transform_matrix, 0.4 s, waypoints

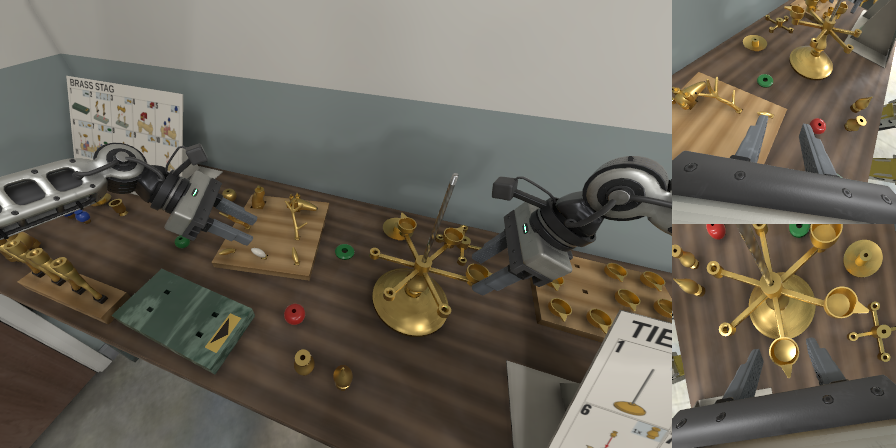R 420 -191 150, 7 37 -93, 98 -19 0, 56. L 453 226 158, 14 -74 -66, -98 -19 0, 42. Base. Head 8 45. Camera 121 11 530, 70 10 -71, 14 -99 0
right matrix: 0.175 0.982 0.071 0.420 0.909 -0.188 0.373 -0.191 0.379 -0.001 -0.925 0.150; gripper: 0.056
left matrix: 0.120 -0.982 0.143 0.453 -0.645 -0.187 -0.741 0.226 0.755 -0.003 -0.656 0.158; gripper: 0.042
base: 0.000 0.000 0.000
head: 0.139 0.787

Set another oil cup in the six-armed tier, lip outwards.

right matrix: -0.004 1.000 0.004 0.435 0.954 0.002 0.299 -0.246 0.299 0.005 -0.954 0.188
